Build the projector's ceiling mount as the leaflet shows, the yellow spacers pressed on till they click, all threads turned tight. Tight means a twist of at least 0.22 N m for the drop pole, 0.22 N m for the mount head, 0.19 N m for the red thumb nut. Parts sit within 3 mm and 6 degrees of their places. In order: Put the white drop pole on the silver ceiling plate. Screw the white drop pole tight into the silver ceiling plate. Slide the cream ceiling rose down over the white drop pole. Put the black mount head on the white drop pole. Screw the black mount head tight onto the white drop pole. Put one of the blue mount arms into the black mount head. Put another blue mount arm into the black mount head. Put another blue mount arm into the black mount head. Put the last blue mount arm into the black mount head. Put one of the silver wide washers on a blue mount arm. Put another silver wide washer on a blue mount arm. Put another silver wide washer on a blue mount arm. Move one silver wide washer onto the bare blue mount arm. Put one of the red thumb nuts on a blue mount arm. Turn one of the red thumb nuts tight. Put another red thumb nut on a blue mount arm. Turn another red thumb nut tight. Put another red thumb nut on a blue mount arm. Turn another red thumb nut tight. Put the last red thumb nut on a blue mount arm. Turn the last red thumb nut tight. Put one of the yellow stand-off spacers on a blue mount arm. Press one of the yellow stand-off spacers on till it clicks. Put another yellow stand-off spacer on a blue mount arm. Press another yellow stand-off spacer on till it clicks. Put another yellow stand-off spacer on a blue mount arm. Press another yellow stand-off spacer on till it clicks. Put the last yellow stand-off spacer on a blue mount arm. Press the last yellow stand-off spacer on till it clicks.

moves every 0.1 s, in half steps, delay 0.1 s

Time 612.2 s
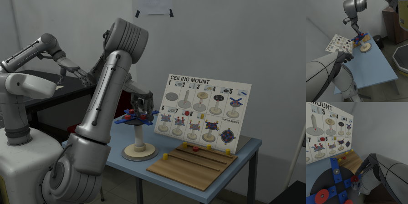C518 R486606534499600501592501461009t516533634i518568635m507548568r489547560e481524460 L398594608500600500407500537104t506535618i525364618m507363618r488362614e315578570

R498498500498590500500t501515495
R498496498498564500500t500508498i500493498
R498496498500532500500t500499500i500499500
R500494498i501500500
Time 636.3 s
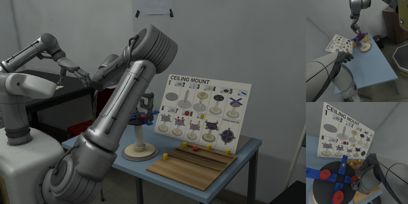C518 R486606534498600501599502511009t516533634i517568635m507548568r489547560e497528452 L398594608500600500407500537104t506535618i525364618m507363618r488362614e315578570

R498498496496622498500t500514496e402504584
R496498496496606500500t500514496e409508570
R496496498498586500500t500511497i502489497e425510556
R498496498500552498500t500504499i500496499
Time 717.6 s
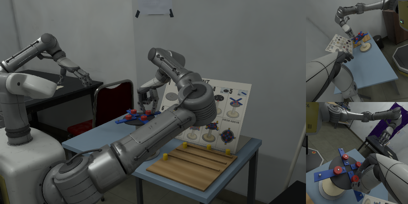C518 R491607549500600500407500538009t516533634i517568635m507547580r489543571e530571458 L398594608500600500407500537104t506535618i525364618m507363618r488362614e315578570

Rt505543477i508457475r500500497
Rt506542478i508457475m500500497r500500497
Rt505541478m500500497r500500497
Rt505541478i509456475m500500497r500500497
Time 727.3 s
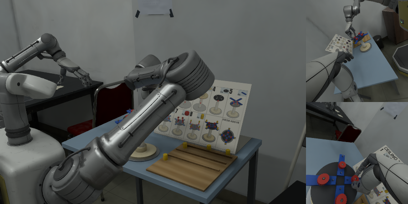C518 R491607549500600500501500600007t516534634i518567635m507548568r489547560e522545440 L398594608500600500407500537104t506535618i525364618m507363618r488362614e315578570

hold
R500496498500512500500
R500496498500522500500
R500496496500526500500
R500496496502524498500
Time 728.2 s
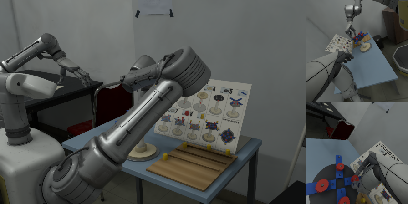C518 R491607549500600500516500599008t516534634i518567635m507548568r489547560e520543440 L398594608500600500407500537104t506535618i525364618m507363618r488362614e315578570

hold
R500496496500510500500
R500496496500516500500
R500496498500520500500
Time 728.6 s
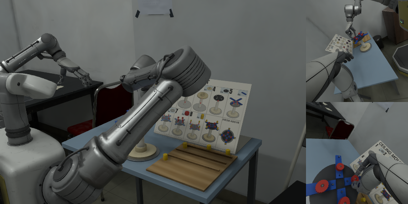C518 R491607549500600500518500598007t516534634i518567635m507548568r489547560e520542440 L398594608500600500407500537104t506535618i525364618m507363618r488362614e315578570

R500496498500518500500
hold
hold
R500496496500506498500
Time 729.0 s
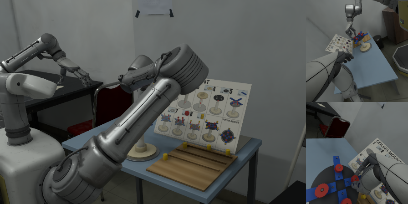C518 R491607549500600500526500597008t516534634i518567635m507548568r489547560e518541441 L398594608500600500407500537104t506535618i525364618m507363618r488362614e315578570

hold
hold
Rt511544476
Rt510543476
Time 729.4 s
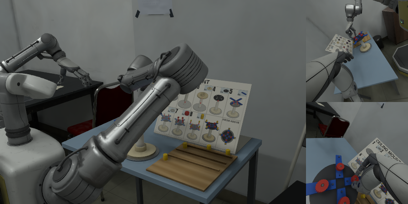C518 R491607549500600500527500596007t516534634i518567635m507548568r489547560e518541441 L398594608500600500407500537104t506535618i525364618m507363618r488362614e315578570

Rt510543477
Rt511543477
R500496498500508500500t511543477e491492507
R500496498500514500500t511543477e487490509
R500496498502516500500t511543477
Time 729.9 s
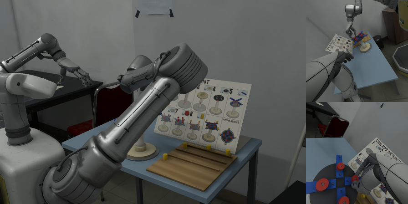C518 R491607549500600500528500596007t516534634i517567635m507548568r489547560e517540441 L398594608500600500407500537104t506535618i525364618m507363618r488362614e315578570

R500496498502516500500t511543477
R500496498500512500500t511544477
Rt511544476
Rt511544476
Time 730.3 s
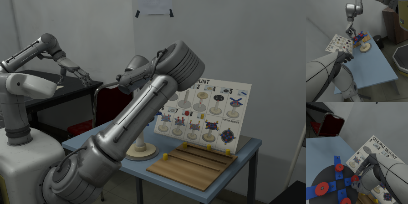C518 R491607549500600500536500593008t516534634i518567635m507548568r489547560e516539442 L398594608500600500407500537104t506535618i525364618m507363618r488362614e315578570

Rt511544476
Rt511544476
Rt511544476
Rt511544476
Rt511544476
Rt509534485i505468485
R500494498t503512497i501488497
Rt500500499i500501500
Rt500500499
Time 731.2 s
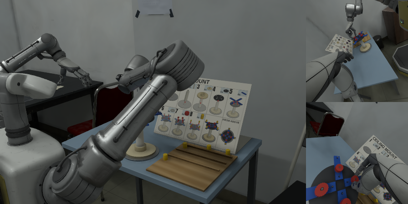C518 R491607549500600500537500593009t515532634i518567635m507548568r489547560e516539442 L398594608500600500407500537104t506535618i525364618m507363618r488362614e315578570

Ri500501500
Rt500501500i500501500
Rt500499500i500502500
Rt499494500i499507500m500499504r500499503
Rm500499507r500499506
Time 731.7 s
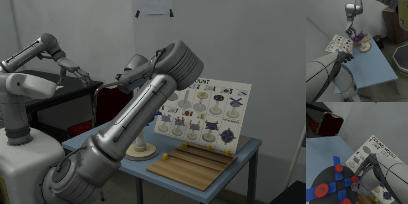C518 R491606549500600500538500593014t515530634i518571635m507548568r489547561e515539442 L398594608500600500407500537104t506535618i525364618m507363618r488362614e315578570

Rt500497500i499504500m500498508r500499506
Ri499500500m499500506r500499505
Rt500501500m499500505r500498504
Rm500500502r500498504
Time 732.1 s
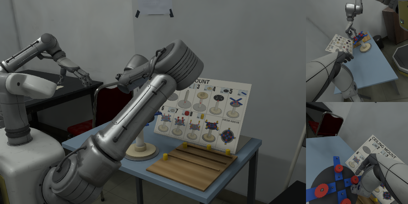C518 R491606549500600500538500593020t514525634i517576635m507546577r489545567e515539442 L398594608500600500407500537104t506535618i525364618m507363618r488362614e315578570

Ri500499500m500500502
hold
hold
R498500496
hold
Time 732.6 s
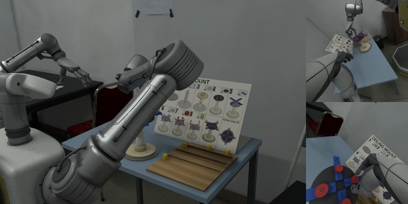C518 R491606549500600500538500593019t515526634i517575635m507546580r489543571e515539442 L398594608500600500407500537104t506535618i525364618m507363618r488362614e315578570

hold
hold
R505482490500498500500t500499500
R512468481500494500500t500507499i500492498m500500499r500500499
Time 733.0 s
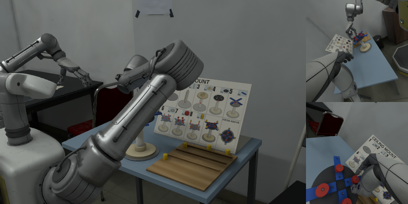C518 R491606549500600500538500593019t515526634i517575635m507547580r489543571e515539442 L398594608500600500407500537104t506535618i525364618m507363618r488362614e315578570

R526470454500484500500t500500501i500499500m500501501r500501500
R540488429500472500500t500504500i500496500m500501500e539516421
R552520414500458502500t501513497i502488497m500500498r500500498e554538406
R552552414500446502500t500499500i500501500m500500501r500499500e562560411
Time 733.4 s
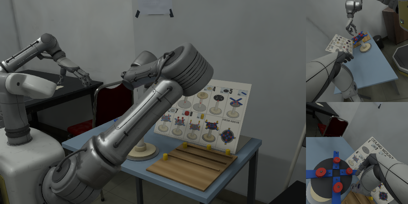C518 R497602539501600500524500597013t515530634i517571635m507547580r489544571e520540431 L398594608500600499407500537104t506535618i525364618m507363618r488362614e315578570

R542590429500436500500t499495501i499506501m500500501e562576435
R533614449500434500500e555580465
R521618466498442500500e547574490
R514610475498454502500e538566503
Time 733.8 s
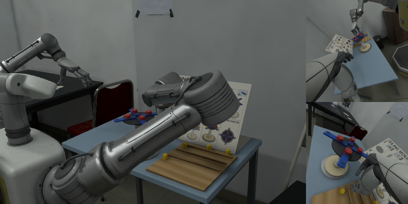C518 R506624525501600500476500597016t515528634i517573635m507547580r489543571e534557416 L398594608500600500407500537104t506535618i525364618m507363618r488362614e315578570

R508584483500470500500e525548508
R505560488500484500500e515532507
R501528492
hold
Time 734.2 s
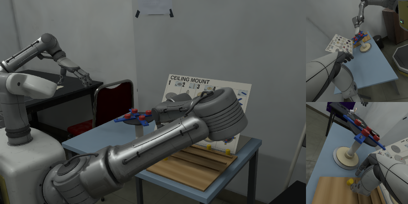C518 R507638523500600500462500592016t515528634i517573635m507547580r489543571e537563417 L398594608500600500407500537104t506535618i525364618m507363618r488362614e315578570

hold
hold
R500500498
hold
hold
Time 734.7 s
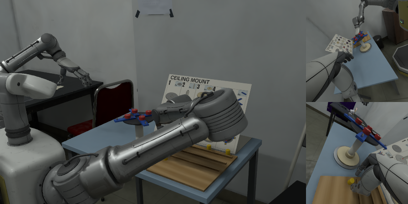C518 R507638523500600500462500592016t515528634i517573635m507547580r489543571e538564417 L398594608500600500407500537104t506535618i525364618m507363618r488362614e315578570

hold
R500514498
R500530498
R500534498
R500524498t501503500i500499500
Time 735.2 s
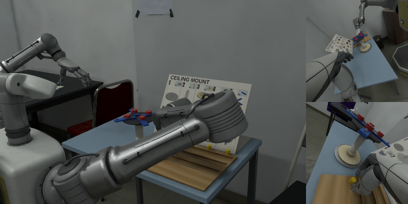C518 R507642523500600500462500592016t515528634i517573635m507547580r489543571e538565418 L398594608500600500407500537104t506535618i525364618m507363618r488362614e315578570

R500514498t501506500i500496500
hold
Rt501504500i500496500
Rt501504500i500496500
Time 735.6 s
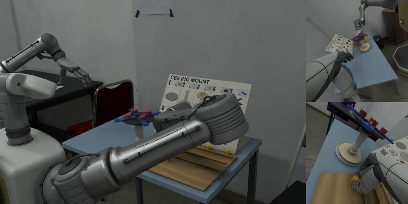C518 R507645523500600500462500592009t516533634i517570635m507547580r489543571e539567419 L398594608500600500407500537104t506535618i525364618m507363618r488362614e315578570

Rt501504500i500496500
Rt501504500i500495500
Rt500503499i500497499
Rt501509497i502491497m500500498r500501498
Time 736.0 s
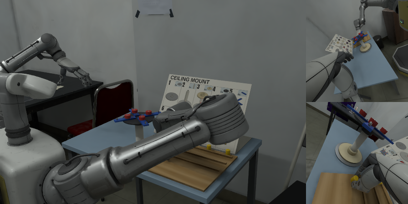C518 R507645523500600500462500592005t516536635i517567636m507547580r489543571e539567419 L398594608500600500407500537104t506535618i525364618m507363618r488362614e315578570

Rt501515495i502485495m500500496r500500497
Rt501516494i502484494r500500497
Rt501517494m500500497r500500497
Rt501516495m500500497r500500497
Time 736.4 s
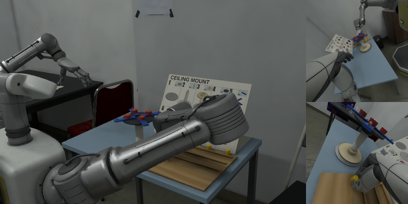C518 R507645523500600500462500592003t516537634i517565635m507547576r489543567e539567419 L398594608500600500407500537104t506535618i525364618m507363618r488362614e315578570

Rt501516495m500500497r500500497
Rt501517495i503484495m500500497r500501497
R500496498t501517495m500500497r500501497
R498480498t501517495m500500497r500501497
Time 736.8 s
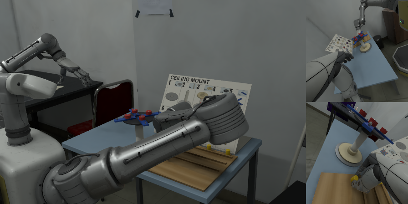C518 R507645523500600500462500592003t516537634i517565635m507548573r489544564e539567419 L398594608500600500407500537104t506535618i525364618m507363618r488362614e315578570

R498460498t501516494m500500497r500501498
R500432504t501516494m500500497e488472497
R499410510t501516494m500501498r500501499e484466501
R496390518t501516495r500502499e481462506
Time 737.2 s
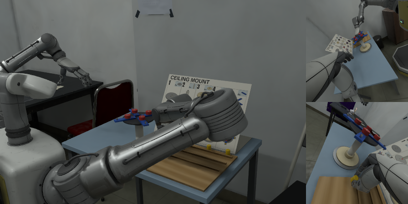C518 R507635524500600500462500593003t516538634i518566636m507548569r489545561e538564418 L398594608500600500407500537104t506535618i525364618m507363618r488362614e315578570

R494384522t501516495m500501499e481466512
R493382530t501516495e480466524
R493386539t501516495e479468538
R491402557500500502500t501516495e477470560
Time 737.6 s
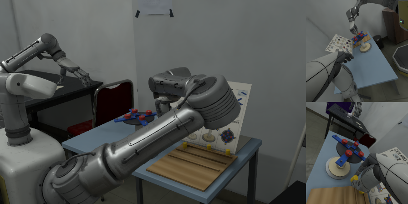C518 R506611529500600500462500592004t516537634i518565636m507549568r489547560e534556419 L398594608500600500407500537104t506535618i525364618m507363618r488362614e315578570

R488428573t501516494i502484494
R487462583t501516494
R487488581t501516494
R491506561t501516494
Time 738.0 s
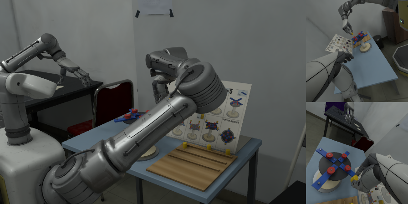C518 R503599545499600499462500592004t516537634i517565635m507549568r489547560e529552434 L398594608500600500407500537104t506535618i525364618m507363618r488362614e315578570

R495514538t501516494
R499512514t501516495
Rt501511497i501489497
Rt501507498i501494498
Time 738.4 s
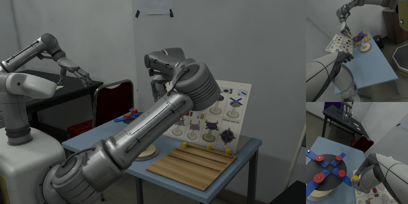C518 R502601553499600499462500592004t516537634i517565635m507549568r489547560e527553443 L398594608500600500407500537104t506535618i525364618m507363618r488362614e315578570

R500500498t501507498
R500500498t501507498i501493498m500500501r500499500
Rt501507498
hold
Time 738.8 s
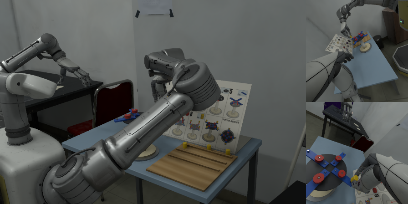C518 R502601553499600500462500592005t516537634i517566635m507549568r489546560e527554443 L398594608500600500407500537104t506535618i525364618m507363618r488362614e315578570

hold
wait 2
R500502496
R501504494502500502500
R501506494
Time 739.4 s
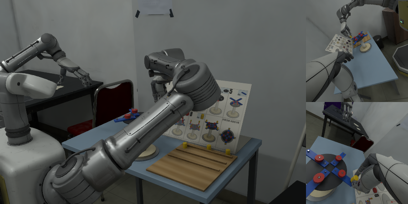C518 R502602553499600500462500592005t516537634i517566635m507549568r489546560e527554443 L398594608500600500407500537104t506535618i525364618m507363618r488362614e315578570

R501506494502500502500
R500506496e500500502
R500506498
R500506498
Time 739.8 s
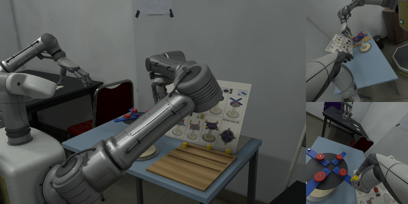C518 R502603552498600501462498593005t516537634i517566635m507549568r489546560e528554442 L398594608500600500407500537104t506535618i525364618m507363618r488362614e315578570

R500508496
R500506496
R500504496t500507499r500500501
Rt500506499
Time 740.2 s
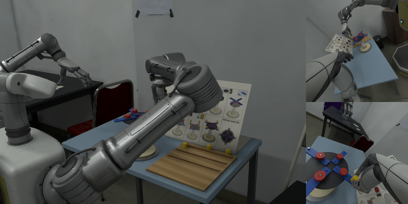C518 R502605552498600501462498592005t516537634i517566635m507549568r489546560e528554442 L398594608500600500407500537104t506535618i525364618m507363618r488362614e315577570

Rt500507498
hold
hold
Rt500506498
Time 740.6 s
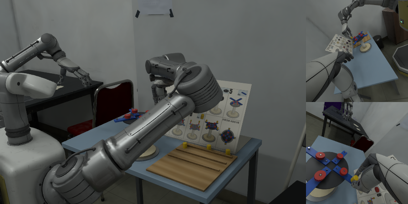C518 R502605552498600501462498592005t516537634i517566635m507549568r489546561e528555442 L398594608500600500407500537104t506535618i525364618m507363618r488362614e315577570

Rt500506498
Rt500507498
Rt500507498
Rt500503499i501496499
R500496498t500499500i500499500
Ri500501500
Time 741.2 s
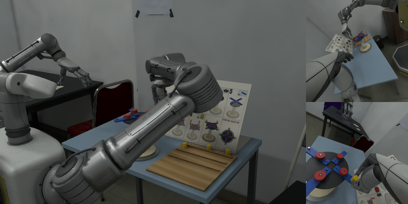C518 R502605552498600501462498592005t516536634i517566636m507549568r489546561e528555442 L398594608500600500407500537104t506535618i525364618m507363618r488362614e315577570

hold
R498494496t500499500i500501500
R498488496498500496500i500501500
R498480498t499496500i499504500
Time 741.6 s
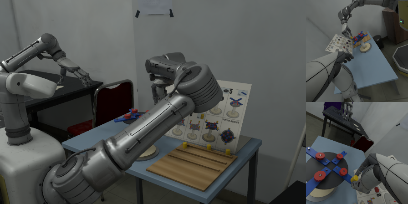C518 R502604552498600501462499592008t516535634i517568636m507549568r489546561e528554442 L398594608500600500407500537104t506535618i525364618m507363618r488362614e315577570

R496472500m500499502r500499502
R498474500m500500502r500498505
R498484498t500498500m500499504r500499506
Rm500497505r500499506
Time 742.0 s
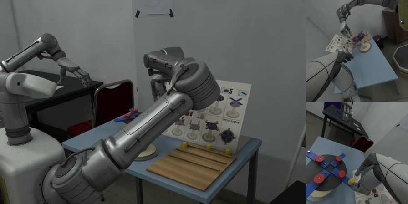C518 R502600553500600500462500593013t515531634i516572636m507548570r489544565e527553443 L398594608500600500407500537104t506535618i525364618m507363618r488362614e315577570

R500498496m500498505r500499505
Rt501503500i501495499m499500507
Rt501504501i501493500
Rt501504500r500500501
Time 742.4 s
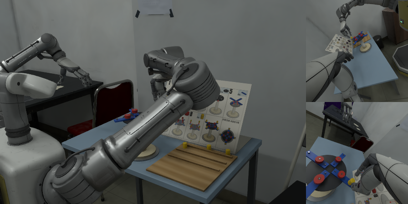C518 R502600552500600500462500592010t515532634i517570635m507546578r489543571e527553443 L398594608500600500407500537104t506535618i525364618m507363618r488362614e315577570

Rt501504500i500495500
Rt501505500i501494500
Ri501494500
Rt501504500i501494500
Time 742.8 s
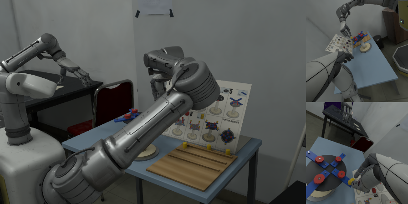C518 R502600552500600500462500593001t516537634i518562636m506547580r489543571e527553443 L398594608500600500407500537104t506535618i525364618m507363618r488362614e315577570

Rt501505500i500494500
Rt501505500
Rt501505500
Rt500503499i501495499
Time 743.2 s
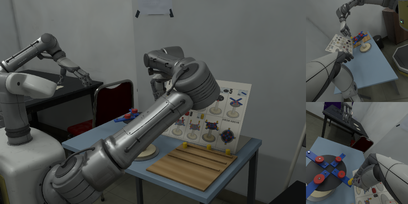C518 R502600552500600500462500593000t517542635i518557636m506547580r489543571e527553443 L398594608500600500407500537104t506535618i525364618m507363618r488362614e315577570

Rt501516494i503482493m500500498r500500498
Rt501510496i502488496m500500496r500500497
Rt500503500i496500500r500500497
Rt501503499i495502500m500500497r500500497
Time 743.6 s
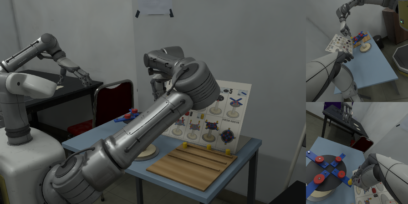C518 R502600552500600500462500593000t517542635i522553635m506547577r489543569e527553443 L398594608500600500407500537104t506535618i525364618m507363618r488362614e315577570

Rm501500500r500501499
R500502496t501503499i500501500m500500502r500500501
R500508498i500501500m500500503r500500502
R500512496t501504499r500500502
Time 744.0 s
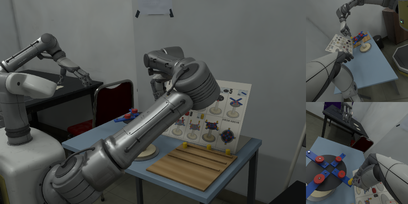C518 R502600552500600500462500593000t517541635i519554635m507547577r489544568e527553443 L398594608500600500407500537104t506535618i525364618m507363618r488362614e315577570

R500512496
R501512494t501507498i500499499m500500501r500500501
R501516494t502512496i501493497m500501500
R502520496t503518494i502487495m500500498r500500498e498502504
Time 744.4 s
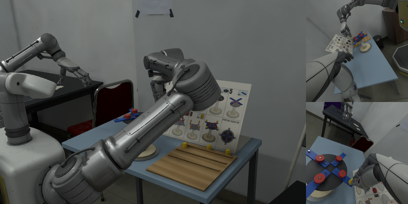C518 R502601552500600501462499592000t517541635i519554635m507547579r489544570e527553443 L398594608500600500407500537104t506535618i525364618m507363618r488362614e315577570

R503524494t504519493i502485494m500500497r500500497e500502504
R503526494t502519494i502486494m500500497
Rt502516495i502488496r500501498
Rt502513496i501492497
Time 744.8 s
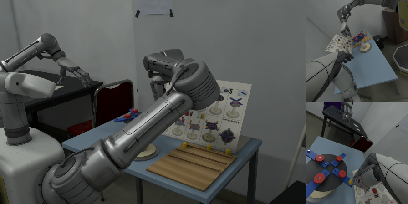C518 R502601553500600502462498593000t517543635i520553635m507547575r489544567e527553442 L398594608500600500407500537104t506535618i525364618m507363618r488362614e315577570

Rt500504499i498500500m500500501r500500501
Rt503527489i503476489
Rt506543476i508460475m500500498r500500498
Rt501507498i501495498m500500497
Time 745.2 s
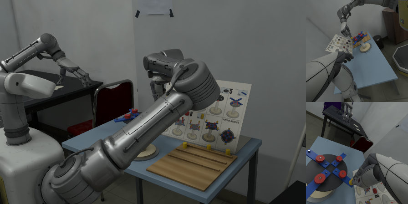C518 R502601552500600502462498592000t517544635i518554635m507547576r489544567e527553442 L398594607500600500407500537104t506535618i525364618m507363618r488362614e315578570

R505516494t506542476i509459473m500500499r500500499
R505498494t502521492i503482492m500500499r500500499
R517482493496498498500t502517494i503485494
R533468489498496498500t500503497i500498498m500500502r500500502
